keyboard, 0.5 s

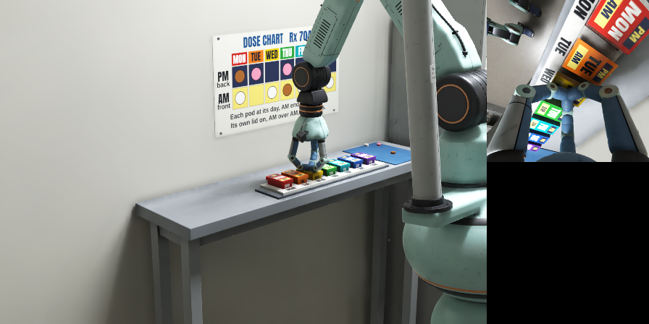R 163 536 1768, -1 100 1, -65 -1 76, 0, tips 0 -6 131, 5 3 131, -6 3 131. Base. Camera 1416, 0 28 96, 100 2 0

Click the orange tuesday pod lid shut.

> a30 r16 s25 z17
